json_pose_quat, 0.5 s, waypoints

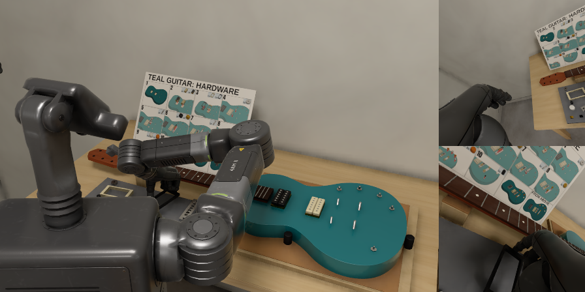R 493 -79 47, 0 0 -100, 80 -60 0, 59, tips 15 -3 125, 15 97 126, 7 45 63, -10 43 56, -22 42 51. L 390 270 459, 1 -1 -100, -100 0 -1, 96, tips 15 12 123, 21 -106 124, 4 -106 125, -13 -107 122, -28 -104 102. Base. Camera -529 -263 817, 86 2 -51, 1 -100 -2
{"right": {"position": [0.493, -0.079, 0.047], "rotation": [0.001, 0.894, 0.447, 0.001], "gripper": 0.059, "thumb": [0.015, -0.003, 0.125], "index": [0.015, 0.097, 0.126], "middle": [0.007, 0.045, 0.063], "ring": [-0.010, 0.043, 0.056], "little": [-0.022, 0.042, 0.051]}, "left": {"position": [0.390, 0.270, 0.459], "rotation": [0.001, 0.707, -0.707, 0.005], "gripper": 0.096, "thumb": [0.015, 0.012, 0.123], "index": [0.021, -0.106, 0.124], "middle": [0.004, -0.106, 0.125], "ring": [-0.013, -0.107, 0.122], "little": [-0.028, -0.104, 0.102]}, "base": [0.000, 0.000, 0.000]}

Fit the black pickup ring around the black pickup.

{"right": {"position": [0.487, -0.142, 0.108], "rotation": [0.002, 0.893, 0.450, 0.000], "gripper": 0.045, "thumb": [0.016, 0.010, 0.127], "index": [0.016, 0.083, 0.128], "ring": [-0.010, 0.044, 0.056]}, "left": {"position": [0.389, 0.271, 0.460], "rotation": [-0.003, 0.707, -0.707, 0.009]}}
